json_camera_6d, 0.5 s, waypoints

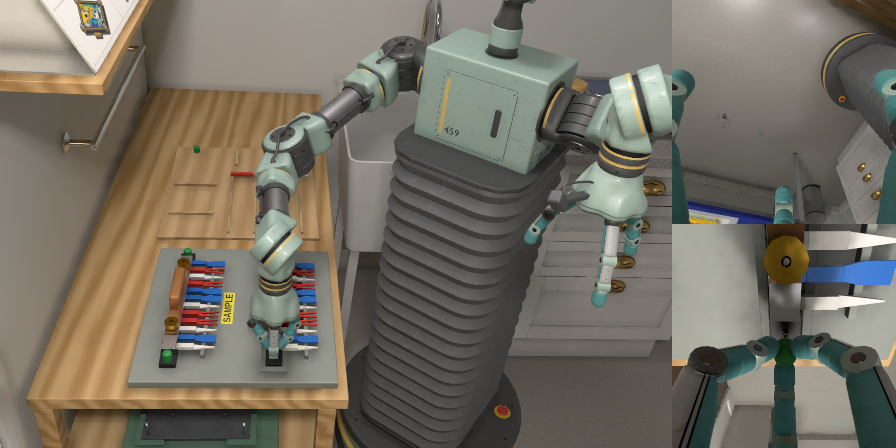R -120 234 1308, -7 82 57, 89 31 -33, 12, tips 0 -13 146, 13 7 146, -12 8 146. L 351 49 953, -7 82 57, -81 -38 45, 142, tips 0 82 147, 71 -41 147, -71 -41 147. Base. Camera 1818, 7 -82 -57
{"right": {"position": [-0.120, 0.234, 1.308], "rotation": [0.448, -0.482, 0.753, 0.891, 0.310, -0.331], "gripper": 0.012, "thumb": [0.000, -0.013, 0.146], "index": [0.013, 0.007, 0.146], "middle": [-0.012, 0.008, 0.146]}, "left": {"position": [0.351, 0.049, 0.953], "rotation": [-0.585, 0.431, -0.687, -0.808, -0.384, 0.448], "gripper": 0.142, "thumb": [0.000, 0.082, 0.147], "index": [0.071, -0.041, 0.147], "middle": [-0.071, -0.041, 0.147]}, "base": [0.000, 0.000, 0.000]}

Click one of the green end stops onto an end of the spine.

{"right": {"position": [-0.121, 0.243, 1.317], "rotation": [0.449, -0.482, 0.752, 0.891, 0.310, -0.332], "gripper": 0.000, "thumb": [0.000, -0.005, 0.142], "index": [0.002, 0.001, 0.140], "middle": [-0.001, 0.002, 0.140]}, "left": {"position": [0.351, 0.049, 0.953], "rotation": [-0.585, 0.430, -0.688, -0.808, -0.383, 0.448], "gripper": 0.142, "thumb": [0.000, 0.082, 0.147], "index": [0.071, -0.041, 0.147], "middle": [-0.071, -0.041, 0.147]}, "base": [0.000, 0.000, 0.000]}
